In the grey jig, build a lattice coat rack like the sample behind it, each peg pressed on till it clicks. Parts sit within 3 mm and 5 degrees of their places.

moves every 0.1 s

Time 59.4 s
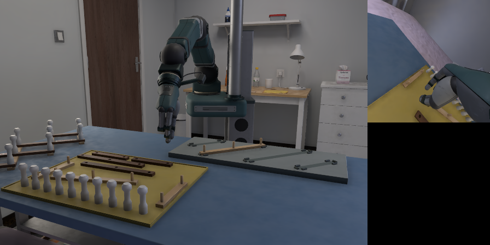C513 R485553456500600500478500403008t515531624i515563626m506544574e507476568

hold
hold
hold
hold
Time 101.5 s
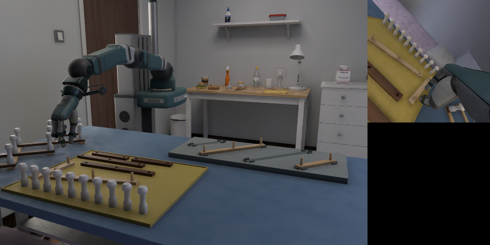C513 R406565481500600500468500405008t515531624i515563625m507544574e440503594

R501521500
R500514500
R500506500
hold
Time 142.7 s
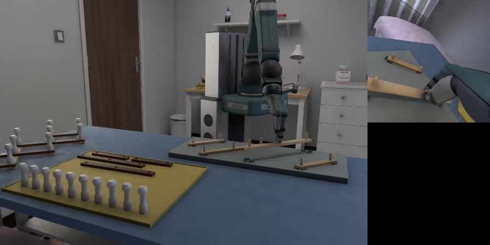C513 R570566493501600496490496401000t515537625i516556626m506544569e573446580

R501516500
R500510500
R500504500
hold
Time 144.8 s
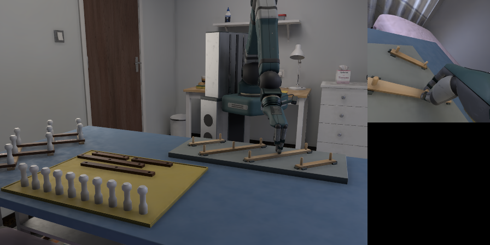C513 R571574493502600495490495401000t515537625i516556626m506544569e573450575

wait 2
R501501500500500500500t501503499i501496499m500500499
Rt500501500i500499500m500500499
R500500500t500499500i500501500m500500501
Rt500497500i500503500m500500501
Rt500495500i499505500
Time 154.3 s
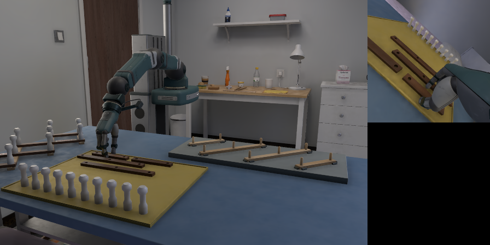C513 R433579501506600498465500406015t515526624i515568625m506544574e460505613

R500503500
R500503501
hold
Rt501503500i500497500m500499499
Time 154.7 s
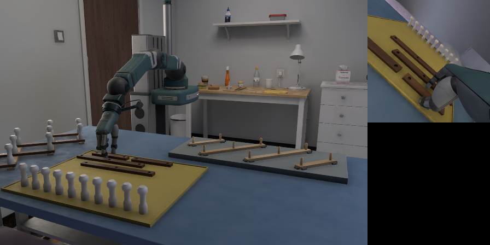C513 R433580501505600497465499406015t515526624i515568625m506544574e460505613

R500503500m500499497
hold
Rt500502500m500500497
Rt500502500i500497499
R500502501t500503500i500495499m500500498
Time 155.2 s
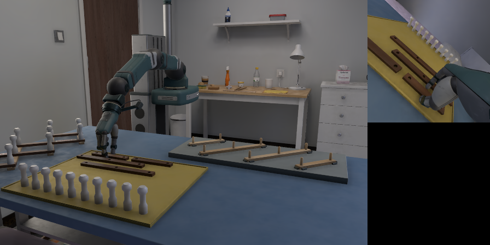C513 R433580501505600497465499406011t515529624i515566625m506543570e460505613

R500500501t500503499m500500498
Rt500503499m500500498
Rt500503499i501497499m500501498
hold
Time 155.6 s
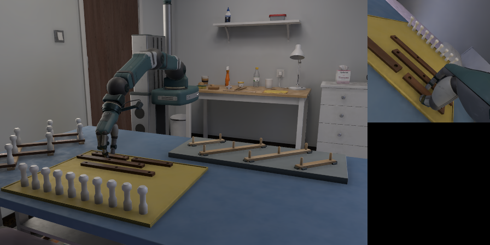C513 R433580502506600498465500406008t515531623i515563625m507544568e460505613

hold
Ri500498500m500500499
hold
R500498500
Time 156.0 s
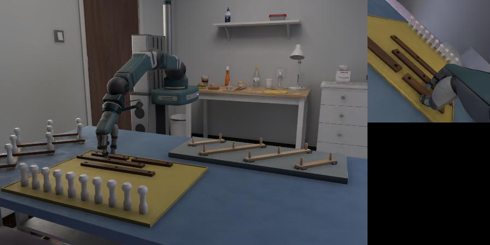C513 R433580502505600498465500406008t515531623i516563625m507544566e460505613

R500495500t500503500
R500492500i500497499
R501491500
R500489500t500504499i500496499
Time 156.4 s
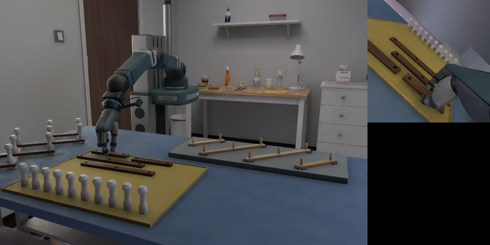C513 R433577501506600498465500406008t515531624i515563625m507544566e460504614

R500487500
R500484500
R500480501
R499472503500501500500
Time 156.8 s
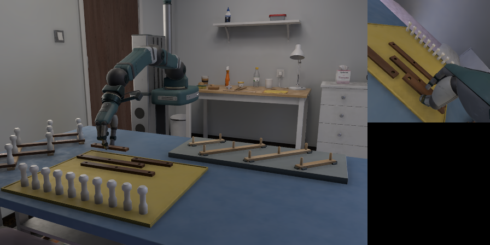C513 R433570501506600498465500406008t515531624i515563625m507544566e461500615

R496465508
R491464519500503500500
R486467531500504499500
R482476542500506499500
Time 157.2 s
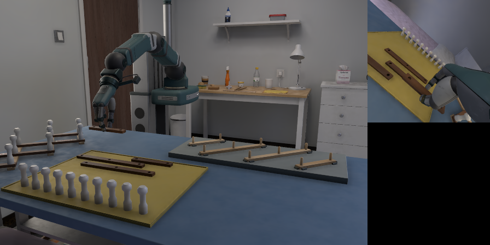C513 R430556509506600497462499408008t515531624i515563625m507544566e460484621

R481486549500506499500
R481495552500507499500
R482499554501507499500
R484500555501507499500
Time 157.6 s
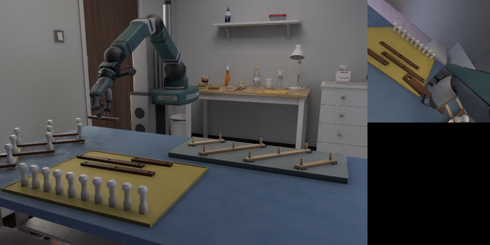C513 R422553530507600495453499412008t515531624i515563625m507544566e459465635

R485500555501507499500
R487500555500507499500
R489501554501507499500
R491501552501507499500
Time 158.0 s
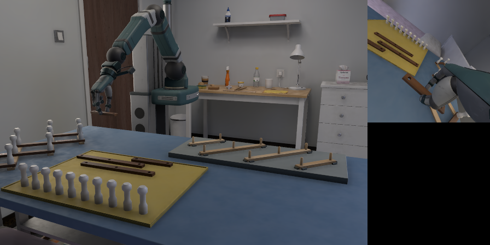C513 R417553553508600494444499417008t515531624i515563625m507544566e460453648

R493501547501506499500
R495500539501505499500
R496500532500504499500
R497500523500503500500
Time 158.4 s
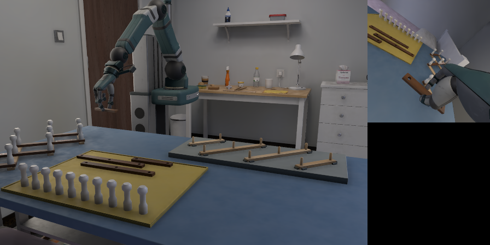C513 R415553570508599493437500422008t515531624i515563625m507544566e462447658

R499500516501502499500
R499500508
hold
R499500501500500500500
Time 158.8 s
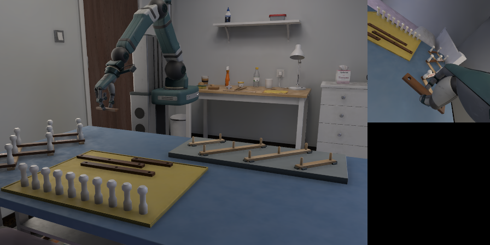C513 R415553574509599494436501423008t515531624i515563625m507544566e463446661

hold
R500500500
hold
B503500499
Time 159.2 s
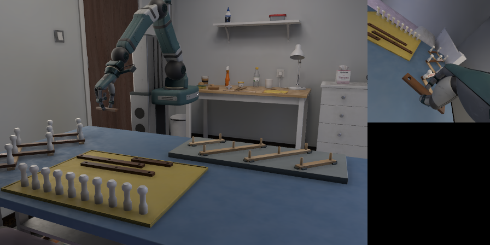C513 R415553574509599494436501423008t515531624i515563625m507544566e463446661

B507500499
B513500498
B518500497
B523500496
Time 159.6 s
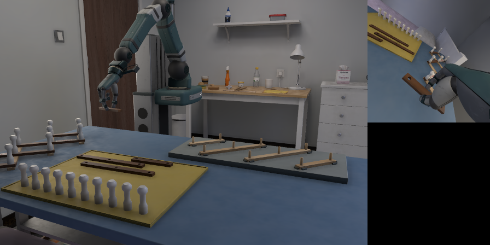C513 R420553572509599494435501424008t515531624i515563625m507544566e467446659

B528500495
B533500495
B538500494
B543500493
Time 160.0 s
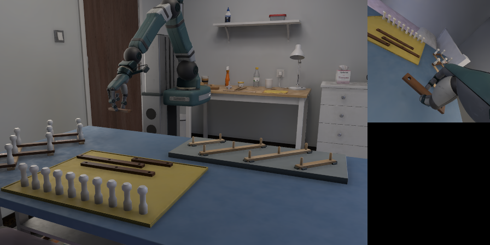C513 R431553568509599494434501425008t515531624i515563625m507544566e479446654

B547500492
B551500491
B555499490
Rt501503499 B559499489
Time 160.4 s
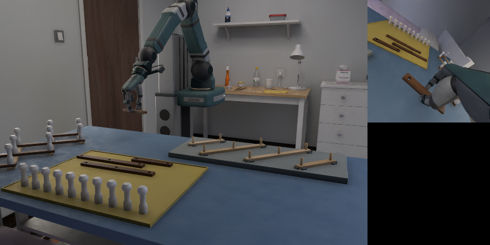C513 R447553561508599493432501427008t515531624i515563625m507544566e497446646

B563499490
B565499490
B568499489
B570499489
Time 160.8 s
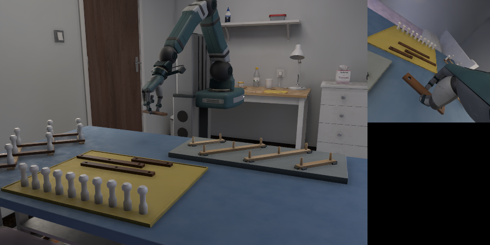C513 R469553551508599493430501429008t516531624i515563625m507544566e520446635

B573499489
B574499488
B576499488
B576499487
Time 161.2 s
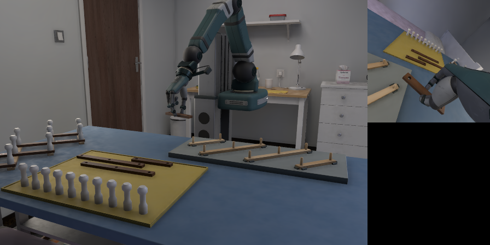C513 R493553539508599493427501432008t516531624i515563625m507544566e547446621

B577499487
B577499487
B577499487
B576499487
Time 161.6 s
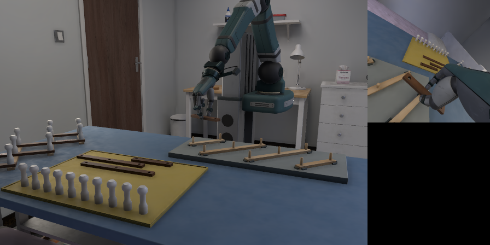C513 R516553526508599492424501435008t516531624i515563625m507544566e574446605

B576499488
B575499488
B573499488
B571499488
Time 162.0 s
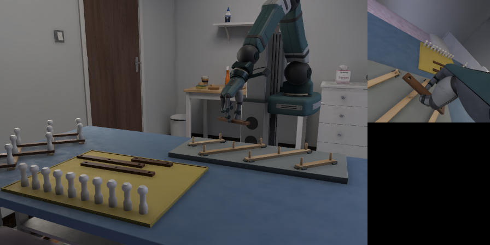C513 R539553512507599492422501437008t516531624i515563625m507544566e599446590

B569499489
B566499489
B562500490
B559500491
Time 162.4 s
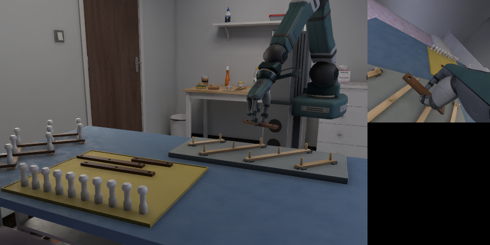C513 R558553499507599492420501440008t516531624i515563625m507544566e622446575

B556500490
B552499489
B548500491
B544500493
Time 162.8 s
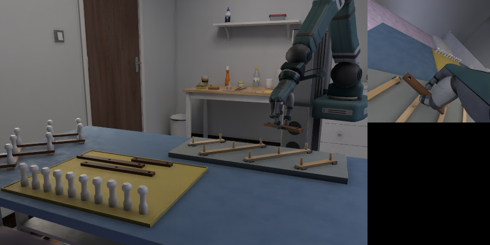C513 R573553489507599492419501442008t516531624i515563625m507544566e639446562

B540500494
B534500493
B529500495
B524500495
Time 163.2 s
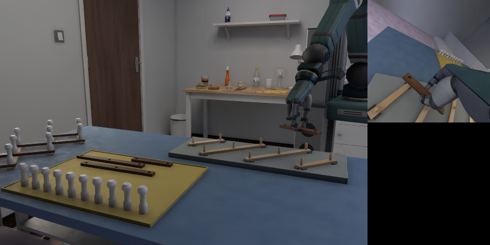C513 R582553482507599492418501443008t516531624i515563625m507544566e650446554

B520500496
B515500497
B509500498
B504500498
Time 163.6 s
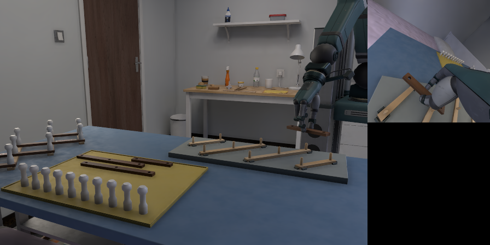C513 R586553479507599492417501444008t516531624i515563625m507544566e655446550

B510500491
B524499478
R501500499 B540499463
B549498456
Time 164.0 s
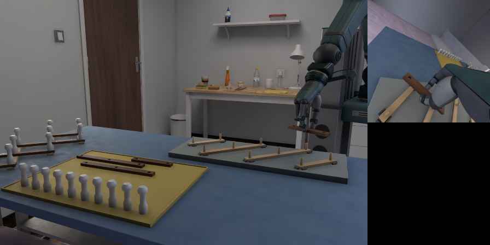C513 R587553479506599491413501450008t516531624i515563625m507544566e660446545

B550498455
B543498461
B529499474
B512500489
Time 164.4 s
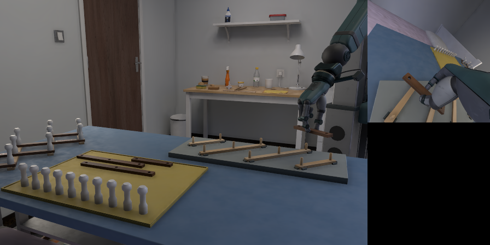C513 R589553478505599491409501459008t516531624i515563625m507544566e669446535

R499500501
hold
hold
hold
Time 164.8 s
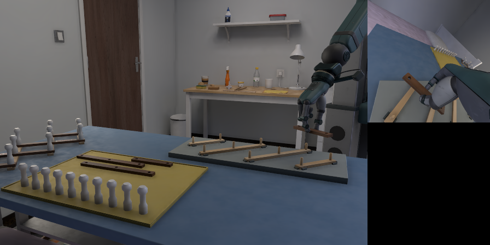C513 R589553478505599491409501459008t516531624i515563625m507544566e670446535

hold
hold
hold
R505500506500501500500
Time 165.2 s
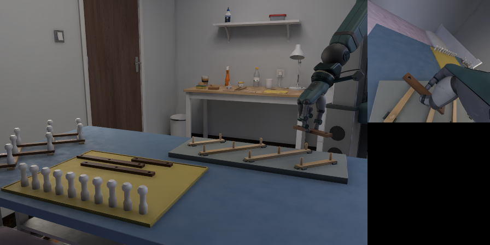C513 R589553478505599491409501459008t516531624i515563625m507544566e670446535

R511501513499502500500
R517504519499503499500
R520507522499504499500
R520514522499504499500
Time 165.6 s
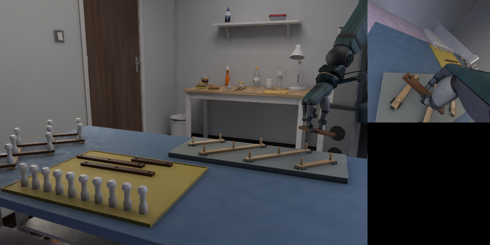C513 R596555486505599489407501464008t516531624i515563625m507544566e674443539

R518520520499503499500
R512523513500502499500
R505521506
R501516502t500503500i501496499
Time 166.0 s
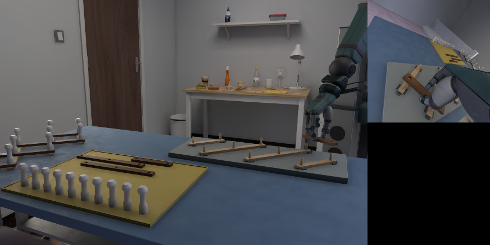C513 R601564491506599488406502466008t516531624i515563625m507544566e673444539

R500510501500500500500
R500505500
hold
hold
hold
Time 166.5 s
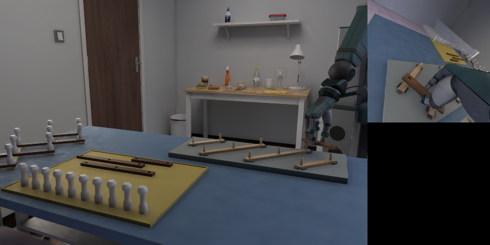C513 R600566491506599488406502466008t516530624i516562625m507544566e671445537

R500502501500501499500
R499504501501501498500
R499505501
R499504500
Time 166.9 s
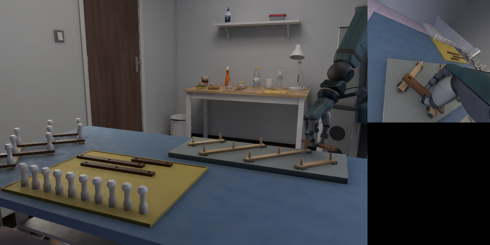C513 R600567491508599489406504467008t516530624i516562625m507544566e670445537

R500503500
R501503500
R501503500
R500503501
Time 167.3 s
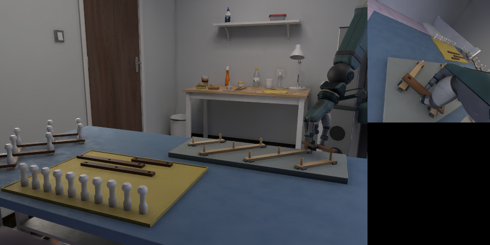C513 R600569491508599489406504467008t516530624i516562625m507544566e669446537

R499503501
hold
R500502500
R500501499
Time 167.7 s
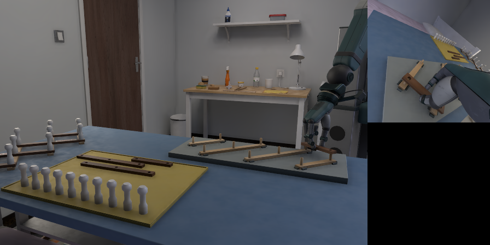C513 R600570491508599489406503467008t516530624i516562625m507544566e668446536

R500501499
hold
hold
hold
R500500500501500499500
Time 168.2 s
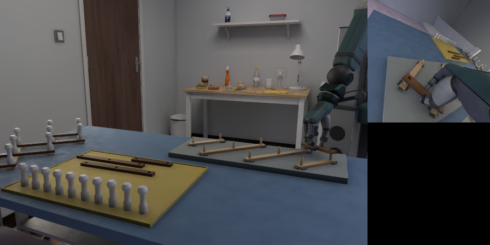C513 R600570491508599489406504467008t516530624i516562625m507544566e668446536

R500501500
hold
R500502500
hold
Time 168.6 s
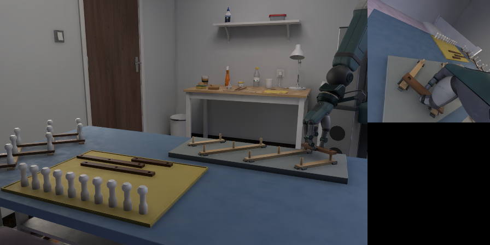C513 R600571491509599489406505467008t516530624i516562625m507544566e667447536

R500502501
hold
R500501500
R500501499
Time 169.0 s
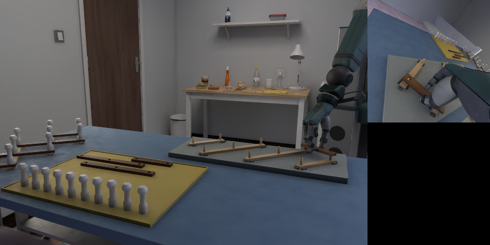C513 R600571491509599490406505467008t516530624i516562625m507544566e667447536

hold
R500500500
hold
R500500500
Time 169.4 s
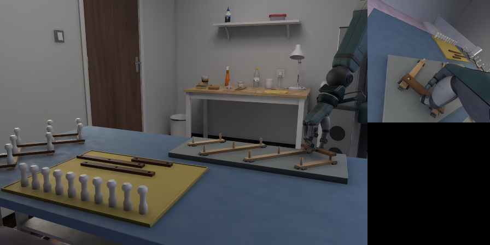C513 R600571491509599489406505467008t516530624i516562625m507544566e667447535

R500502500
R500504499
R500505499
R501504500t501505499
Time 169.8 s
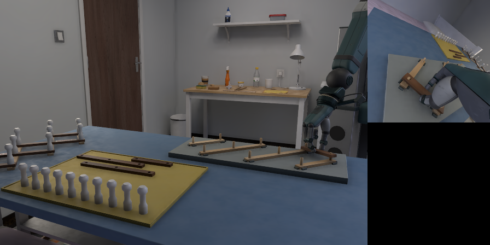C513 R600573491509599489406505467008t516530624i516562625m507544566e666448535

R501504501
R500505501t501503499i500497499
Rt500501500i500499500
Rt500498500i500501500
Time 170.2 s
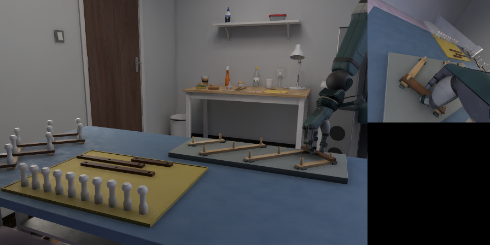C513 R600574491509599489406505467009t516530624i516562625m507544566e665448534

Rt499497500i500503500
Rt499496500i500505500
Rt500496500i500504500
Rt500497500m500500502
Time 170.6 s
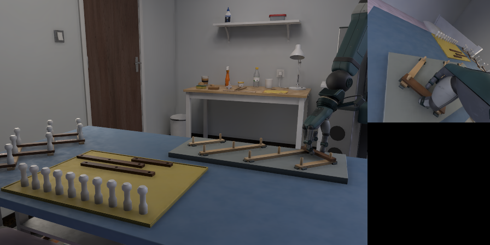C513 R600574491509599489406505467015t515526624i516567625m507544566e665448534

Ri500502501m500500506
R500498500
R500488500m500500505
R500477500
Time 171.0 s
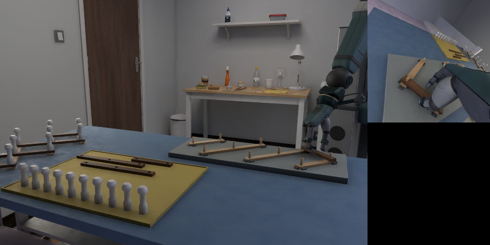C513 R600571491509599489406505467017t515525624i516569626m507544573e666448535

R495465498i499500500
R488459495500499501500m500500501
R474463490501498501500
R462472485502498502500
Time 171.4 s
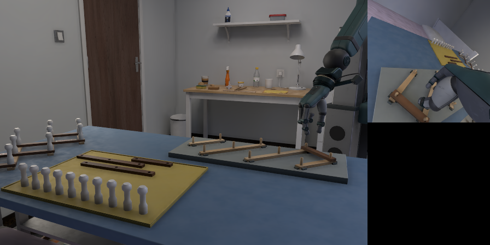C513 R593556488507599491406504465017t515525624i515569626m507544574e672444539

R452484482502497502500
R449493481502497503500
R449498483502497503500
R451500484502497503500
